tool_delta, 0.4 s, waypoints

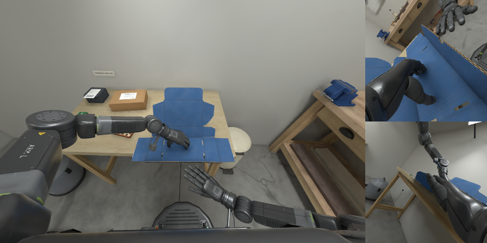R 57 654 169, -64 65 41, -55 -76 34, 29, tips 56 104 74, 27 143 97, 4 153 102, -18 145 97, -40 122 86. L -28 604 351, 1 100 10, -100 1 7, 79, tips 12 0 124, 20 -95 125, 4 -94 125, -13 -95 122, -28 -96 107. Base. Head -1 48. Camera 1480, 0 74 67, 100 0 0

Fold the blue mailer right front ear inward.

R471488425500500500499t500500500i500499501m500500500r500500500l500500500 L505502507499502500499t502500500i501501500m500499500r500500500l500500500 B500501500
